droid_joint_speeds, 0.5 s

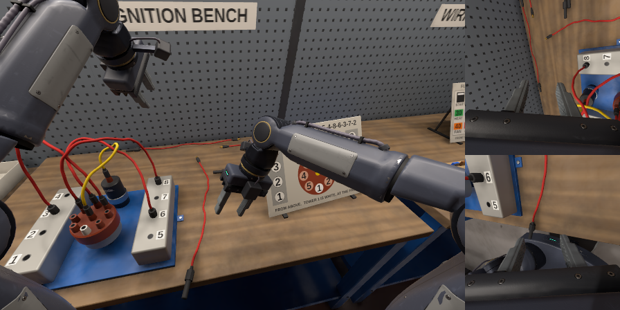R joints -18 19 17 91 4 76 20, 366 10 1031, -17 41 -90, 23 -87 -44, 54. L joints -26 17 -3 46 -31 88 -85, 534 222 1267, 59 3 -80, -80 11 -59, 43. Torso joints 406. Base. Camera 59 1 1434, 80 1 -60, 1 -100 0

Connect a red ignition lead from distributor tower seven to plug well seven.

[-0.09, 0.17, -0.04, 0.00, 0.14, 0.14, 0.49, 0.51, 0.08, 0.29, -0.02, 0.20, -0.22, -0.44, -0.35, 0.61, 0.000, 0.000, 0.000, 0.000]
